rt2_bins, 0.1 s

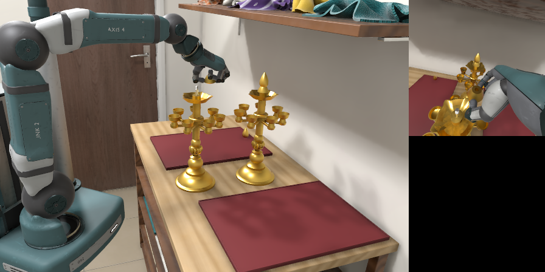R 293 460 367, -22 45 -87, 90 44 0, 20, tips 17 22 107, 17 69 108, 6 45 63. Base. Camera 635 -510 619, -32 87 -39, 93 35 3

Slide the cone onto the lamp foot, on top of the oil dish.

0 121 129 128 128 128 132 243 128 128 128 128 128 128 128 128 128 128 128 128
